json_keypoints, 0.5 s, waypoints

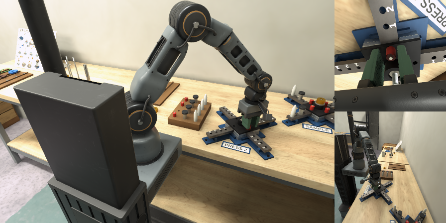R 347 -326 933, 0 0 -100, -71 70 0, 25. Base. Camera -430 -374 1465, 74 40 -54, 45 -89 -5
{"arm": {"points": [347.6, -326.2, 1052.9, 362.9, -341.7, 932.8, 331.1, -310.6, 933.0]}, "base": [0.0, 0.0, 0.000]}

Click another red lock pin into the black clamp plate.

{"arm": {"points": [343.0, -252.1, 1112.9, 362.0, -264.5, 992.6, 322.4, -238.3, 993.1]}}
